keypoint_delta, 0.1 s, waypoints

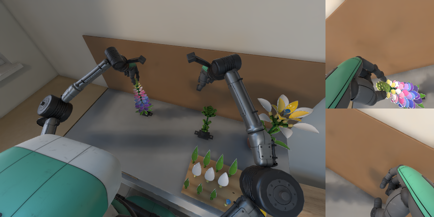R 115 442 490, -30 95 9, 26 -1 96, 11, tips 17 28 106, 17 66 108, 6 43 74, -10 40 66, -21 39 59. L -193 482 607, 0 100 -2, -5 -2 -100, 5, tips 11 -32 126, 25 -61 126, 7 -44 69, -10 -41 62, -22 -40 56. Base. Camera 761, -7 76 64, 100 10 0

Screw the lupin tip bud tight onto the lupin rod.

R501501500497500496499500505t500500500m500500500r500500500l500500500 L500502501499500505499500494t488497498i506502499m500500499r500500500l501500499 B500500500
